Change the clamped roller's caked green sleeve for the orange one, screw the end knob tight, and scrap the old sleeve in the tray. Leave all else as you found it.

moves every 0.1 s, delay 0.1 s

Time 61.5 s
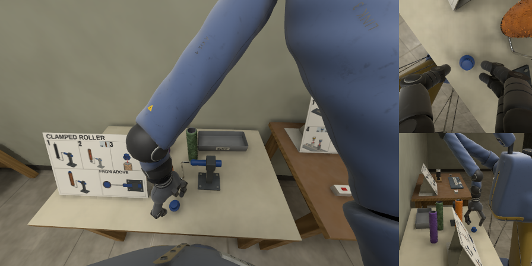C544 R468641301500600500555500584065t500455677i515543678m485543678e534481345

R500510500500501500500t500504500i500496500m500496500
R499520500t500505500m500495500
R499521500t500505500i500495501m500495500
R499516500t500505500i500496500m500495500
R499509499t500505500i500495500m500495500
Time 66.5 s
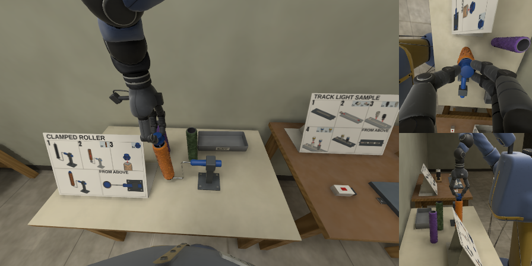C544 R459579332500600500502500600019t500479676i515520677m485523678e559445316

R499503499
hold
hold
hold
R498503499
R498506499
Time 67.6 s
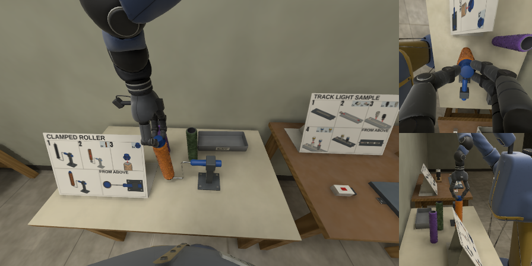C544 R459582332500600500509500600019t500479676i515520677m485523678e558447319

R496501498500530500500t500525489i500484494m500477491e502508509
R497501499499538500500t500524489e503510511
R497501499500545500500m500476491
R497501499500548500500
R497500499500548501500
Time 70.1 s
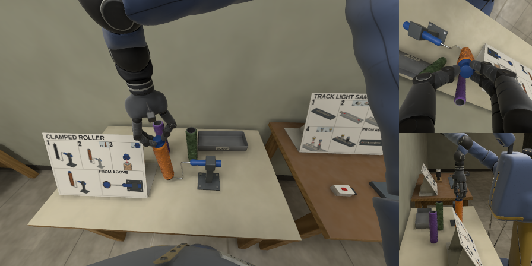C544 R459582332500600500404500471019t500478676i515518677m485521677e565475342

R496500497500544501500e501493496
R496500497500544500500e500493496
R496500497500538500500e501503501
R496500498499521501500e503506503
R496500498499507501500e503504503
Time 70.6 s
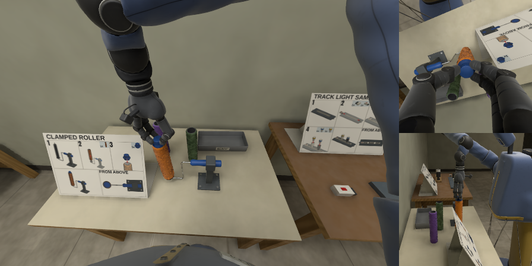C544 R459583332500600501411500545018t500478676i515518677m485521678e565474342

Re501503502
hold
Rt500518493i500490497m500487496
R496499500500499500500t500504498i500498499m500497499e501496498
R496499501500498500500t500499500i500501500m500501500e500491494
R496499500500497500500t500498500i500502500m500503500e501489492
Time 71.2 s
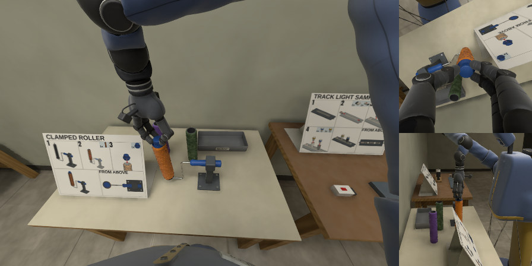C544 R459583332500600500411500546021t500476676i515518677m485521678e564473341

R497499500500494501500t500498500i500504500m500504500e502490492
R498499500500485501500t500497499i500507500m500506500
R499499500500475500500t500495500i500508501m500506500
R499499500500464500500t500495500i500507501e501493495
R499499499500456500500
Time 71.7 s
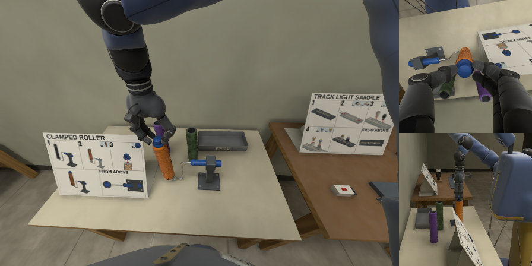C544 R459583333500600500401500517034t500470676i515526677m485528678e564468338

R499499499500454500500t500499500e500490492
R499499499500454500500t500501500i500502500
R499499499500455500500
R499499499500456500500
R499499499500457501500e501498499
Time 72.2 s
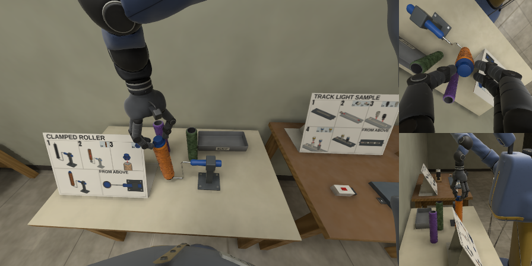C544 R459582333500600500424500435038t500469676i515529678m485529678e563463334

R499499499501456501500
R499500499501455500500
R498500499500454500500
R498499499500454500500e497490490
R499499500500453500500
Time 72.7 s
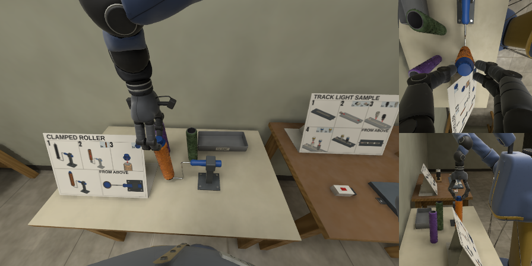C544 R459583333500600499500499400038t500469676i515530678m485529678e563460331

R499499499501452500500
R499499499501452500500e497489490
R499499499500452500500
R499499499500452500500e497489489
R499500499500452500500
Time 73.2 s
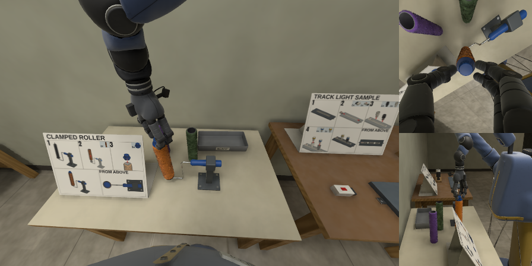C544 R459582333500600500580500440038t500469676i515530678m485529678e561453325

R498499499500452500500
R499499499500451500500e496489489
R499499499500451500500
R499499499500452500500e496489488
R499500499500452501500
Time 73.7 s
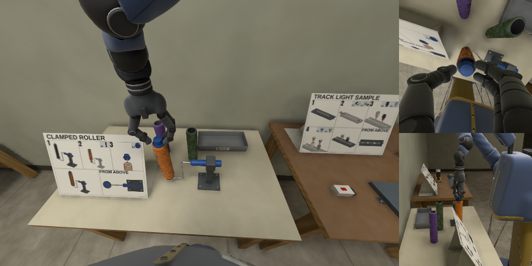C544 R459583333501600500596500529038t500469676i515530678m485529678e558446318

R499499499500452501500e496490488
R499499500500452500500
R499499499500451500500
R499499499500452500500e494491487
R499499499500457500500
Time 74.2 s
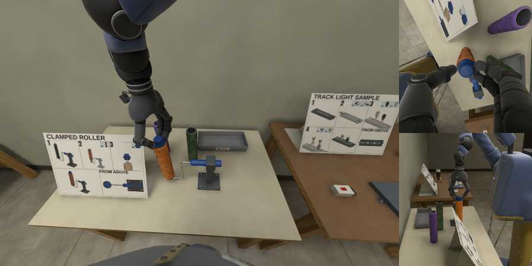C544 R459583333500600500534500594038t500469676i515530678m485529678e555440311

R499499499500474500500
hold
hold
hold
Rt500504500i500496500m500496500
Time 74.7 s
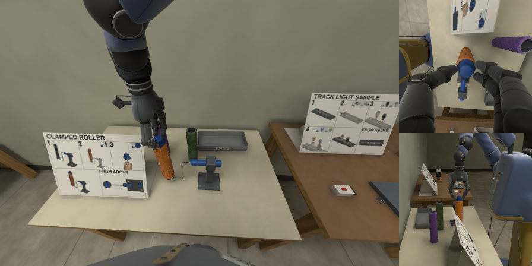C544 R459582333500600500502500600038t500469676i515530678m485529678e553438308

R499500499501501500500t500511500i500489500m500489500
R499500499501503500500i500489500m500489500
R498499499500505500500t500504500i500497500m500497500
R498499499500513500500t500505498i500498499m500496498
R499499499500523500500t500515493i500491496m500488495
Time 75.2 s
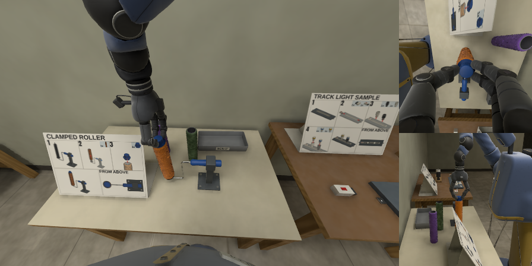C544 R459582333500600500509500600024t500476677i515521678m485523679e553438308

R499499499500535500500t500525488i500483492m500480491e505507510
R499499499500545500500i500483493
R499499499500548500500t500525489i500482493m500479492
R499498499500548500500e506511513
R499498498500548500500
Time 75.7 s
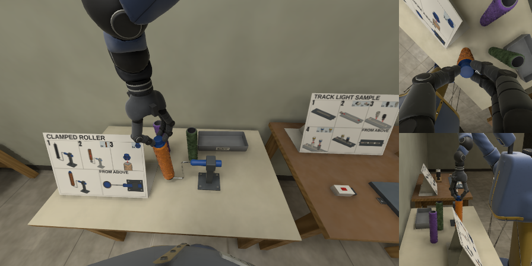C544 R459583333500600500576500565019t500479675i515519676m485521677e556443314

R499498498500549500500e506511513
R500498498499549500500
R500498497499548500500e506512513
R500498497500548500500
R499498496500548499500
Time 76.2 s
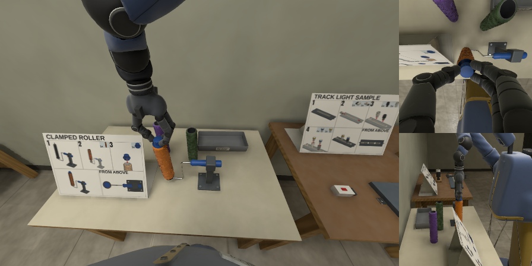C544 R459583333500600500598500478019t500479675i515519676m485521677e559449320

R499498496499549499500e504512512
R498498496499548500500e504511510
R498498495500548500500e504512511
R498498495500547500500e504513512
R497498496500547500500e503513511
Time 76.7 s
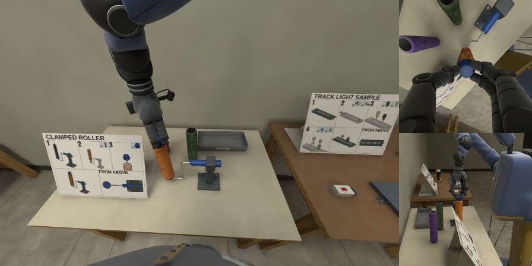C544 R459583333500600500540500409019t500478676i515518676m485520677e562455326

R496498496499547500500e502513511
R496498496499546500500e502512511
R496498496499546500500e502512511
R496498496499546500500i500485494m500482493e503513510
R495498497500546500500e503513510
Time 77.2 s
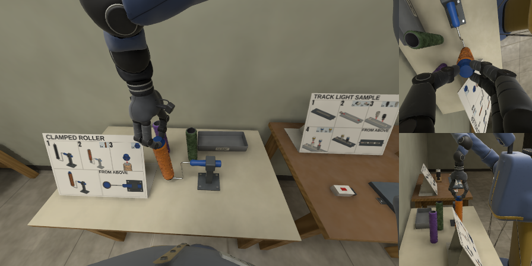C544 R459583333500600500454500411019t500477676i515518676m485520677e563461332

R495498497500546500500e502513510
R495498498499546500500e503512510
R495498498500546501500e503512509
R496498498500546501500e504512509
R496498499500546501500e503512509
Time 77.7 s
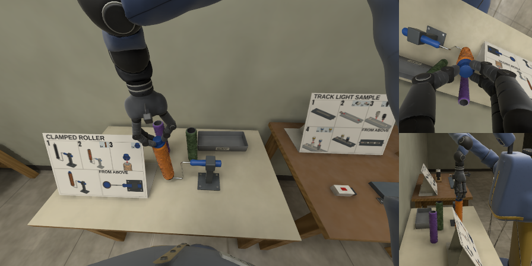C544 R459583333500600501402500481019t500477676i515518676m485520677e564467337

R496498499500546500500e502512508
R496498499499543500500e502511507
R496498499500526501500
R496498499500509501500
hold
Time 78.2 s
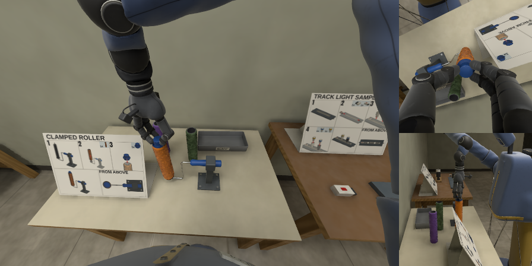C544 R459583332500600500412500547019t500477676i515518676m485520677e564472340

hold
R497498499t500521491i500489496m500486495e501495496
R497498499500498500500t500507498i500496499m500495499e501490493
R497498499501496500500t500499500i500501500m500501500e501489492
R497498499500494501500t500498500i500502500m500502500e501489492
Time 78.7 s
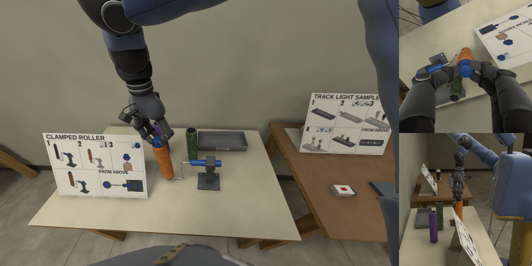C544 R459583332500600500411501546020t500476676i515518677m485520677e564470339

R498499499500486501500t500497500i500503500m500504500
R499499500500476500500t500497500i500505500m500504500
R499499500500466500500t500495500i500508501m500506500e500493493
R498499499500458500500t500495500i500507501m500505500
R499499499500455500500t500498500i500506501m500504500
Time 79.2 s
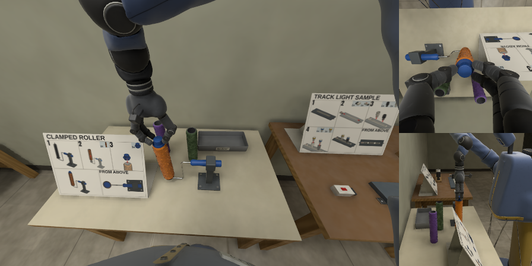C544 R459583333500600500400500504032t500470676i515525677m485526677e564464335

R499499499500456500500
R499499499500457500500e502498499
R499499499500456500500
R499499499500454500500
R499499499501454500500e499489491
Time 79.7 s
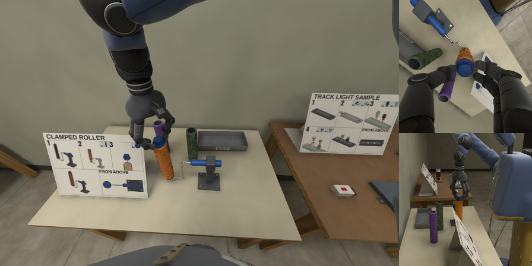C544 R459583333500600499432500427037t500469676i515529678m485529678e563461332

R499499499501454500500
R499499499500453500500e498490491
R498500499500452500500
R499500500500452500500e497489490
R499499499500452500500
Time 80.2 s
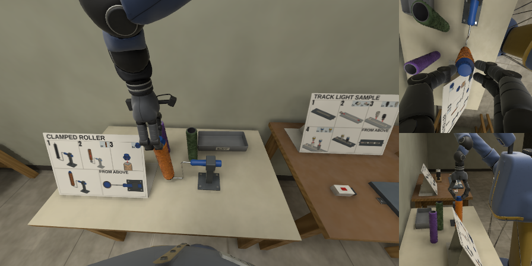C544 R459583333500600500516500401037t500469676i515529678m485529678e562455327

R499499499500452500500
R499499499500452500500e497490490
R499499499500451500500
R499499498500451500500e496489488
R498499499500452501500
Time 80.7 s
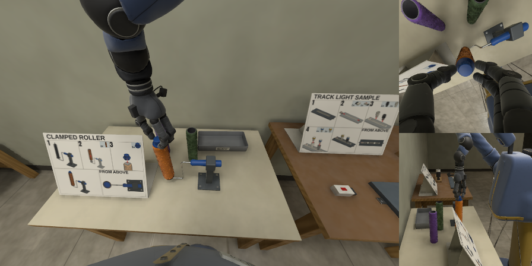C544 R459583333501600500589499454037t500469676i515529678m485529678e559449321

R499499499500452501500e497489488
R499499500500452500500
R499499499500452500500
R499500499500451500500e495491488
R499499499500452500500
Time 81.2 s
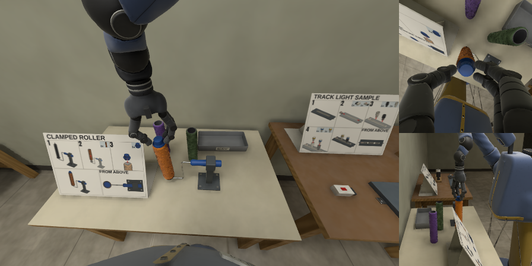C544 R459583333500600500585500553037t500469676i515529678m485529678e555441312

R499499499500452500500e493490487
R498499499500452501500
R499499499500452501500
R499499500500455500500e492491487
R499499500500472500500
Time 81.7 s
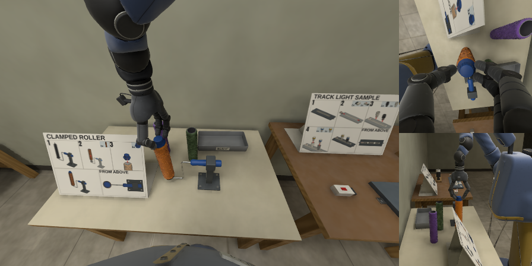C544 R459583333500600500518500598037t500469676i515529678m485529678e552437307

R498499499
R499500499500499500500
hold
R499499499t500504500i500496500m500497500
Rt500512500i500489500m500489500
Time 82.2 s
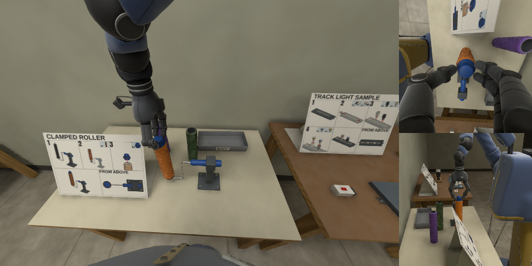C544 R459583333500600500502500600037t500469676i515529678m485529678e551435304

R499499499500502500500i500489500
R499499499500503500500t500503500i500494500m500494500
R499499499501505500500t500506497i500497498m500496498
R499500499501513500500t500517492i500490495m500488495
R499499499500523500500t500523489i500486493m500484493
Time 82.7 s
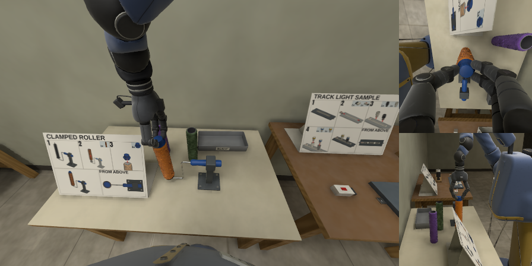C544 R459583333500600500510500600022t500477676i515521678m485522678e551436304

R499499500500535500500t500517493i500489496m500487495
R499498500500544500500t500521491i500486495m500484494e506509513
R499498499500548500500t500523490i500484495m500482494
R500498499500549500500t500526489i500482494m500480493e507510514
R500498499499548500500i500482493
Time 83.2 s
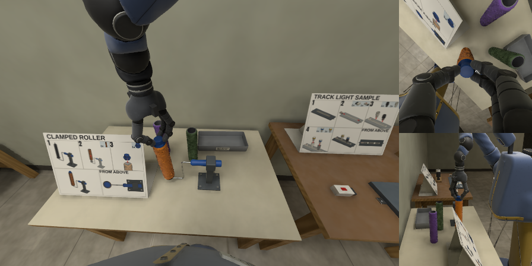C544 R459583333500600500576500566019t500479675i515519677m485521677e555440311

R500498498499549499500e506511513
R500499498500549499500
R500499497500548500500
R500498497500548500500e508512513
R500498496500549500500
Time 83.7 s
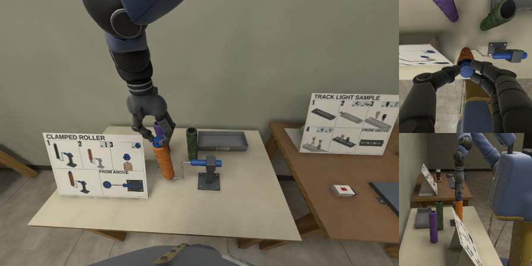C544 R459583333500600500598500478019t500478676i515519677m485521677e558446318

R499499496500549499500e504511512
R499499496499548499500e504511512
R499498496499548500500e505511512
R499498495500548500500e505512512
R498499495500548500500e503513512
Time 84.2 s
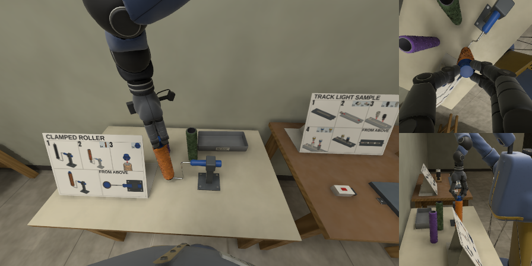C544 R459583333500600500540500408019t500478676i515519677m485521677e561452324

R497499496499548500500e503513512
R497498496499547500500e503513512
R497498496499546500500e503513511
R497499496499546500500e503512510
R496498496500546500500
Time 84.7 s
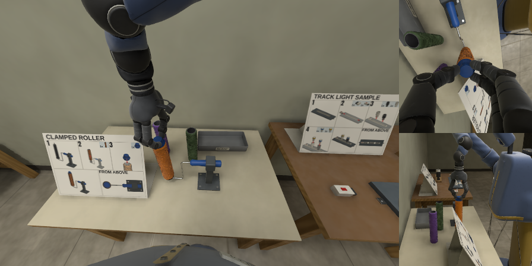C544 R459583333500600500452500412019t500478676i515518677m485520677e563458330

R496498497500546500500
R496499497499546500500e503513510
R496498498499546500500e503512509
R496498498500546500500e503512510
R496499498500547501500e503512509
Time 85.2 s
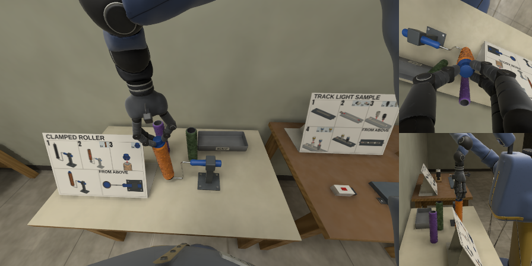C544 R459583333500600500402500482019t500478676i515518677m485520677e564464335

R496498499500546501500e504511509
R496498499500541500500t500527487i500484494e502511508
R496498499500524500500e502507505
R497498499500508501500e503503502
hold
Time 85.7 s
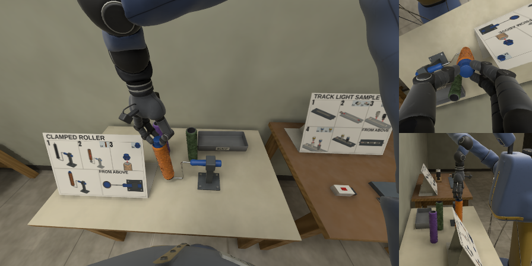C544 R459583332500600500412500547019t500478676i515518677m485520677e564469339

hold
R497498500500499500500t500519492i500489496m500486495
R497498500500498500500t500506498i500497499m500496499
R498498499500497500500t500499500i500501500m500501500
R498498499500494500500t500498500i500502500m500502500
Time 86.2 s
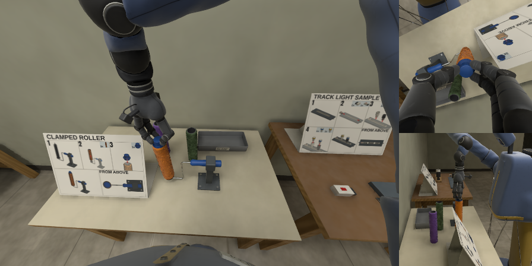C544 R459583333500600500411500546020t500477676i515519677m485521678e565469339

R498499499500486500500t500497500i500503500m500503500
R498499499500476500500t500497500i500505500m500504500
R499499499500466500500t500494499i500508500m500507500e502493494
R499499499500458500500t500494499
R499499499500454500500t500497500i500505500
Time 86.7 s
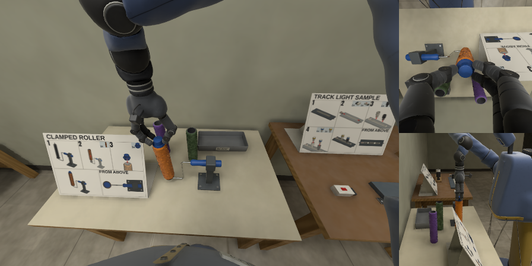C544 R459583332500600500400500504033t500471676i515526678m485527678e565467337

R499499500500453500500e500490493
R499499500500453500500
R499499499500454500500e499490492
R498500498500454500500
R499499499501454500500e499490491
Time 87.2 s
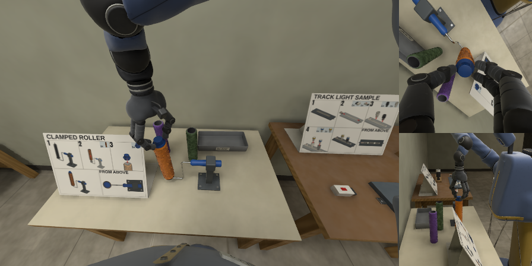C544 R459583333500600499435500424038t500469676i515529678m485529678e564461333

R499499499500454500500
R499499499500453500500e499490491
R498499500500452501500
R499499499500452500500e498489490
R499499499500452500500
